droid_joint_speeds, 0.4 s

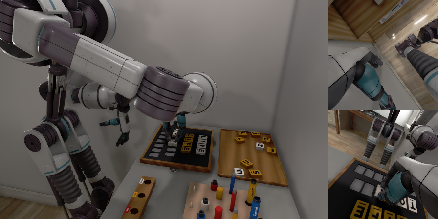R joints 84 14 -100 93 107 -88 -95, 439 82 871, -1 -15 -99, -100 8 0, 5, tips 21 40 154, 24 76 155, 9 55 79. L joints -31 6 0 140 0 -110 0, 62 233 768, -77 10 -63, -63 -2 78, 119, tips 21 14 152, 30 -130 154, 6 -130 154. Torso joints 542. Base. Camera 603 -848 1374, -20 91 -36, 98 22 1

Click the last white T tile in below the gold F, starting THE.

[-0.03, -0.02, -0.04, -0.06, -0.01, 0.03, -0.04, 1.00, 0.000, 0.000, 0.000, 0.000, 0.000, 0.000, 0.000, 0.000, 0.000, 0.00, 0.00, 0.00, -0.01, 0.00, 0.00, 0.00, 0.00, 0.000, 0.000, 0.000, 0.000, 0.000, 0.000, 0.000, 0.000, 0.000, 0.001, 0.000, 0.000, 0.000]
